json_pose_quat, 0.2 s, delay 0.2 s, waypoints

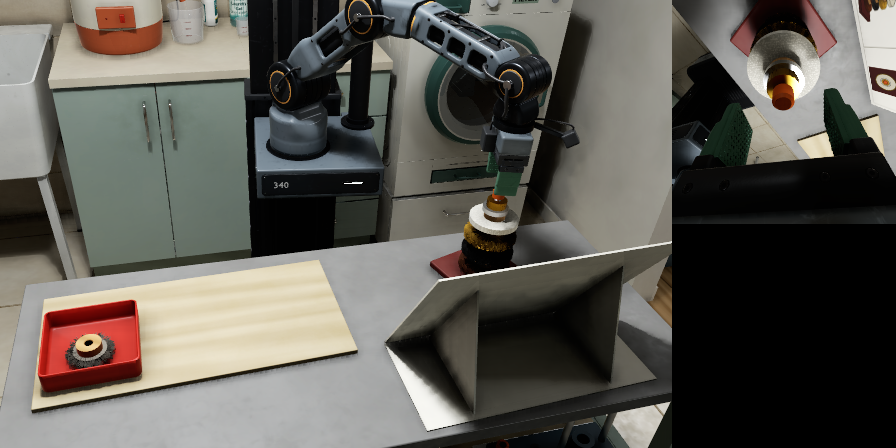R 518 334 230, 0 0 -100, 99 -15 0, 70. Camera 1489 -114 814, -82 12 -57, 12 99 4
{"arm": {"position": [0.518, 0.334, 0.230], "rotation": [0.000, 0.759, 0.651, -0.001], "gripper": 0.070}}

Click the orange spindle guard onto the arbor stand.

{"arm": {"position": [0.470, 0.299, 0.279], "rotation": [0.001, 0.757, 0.654, -0.002]}}
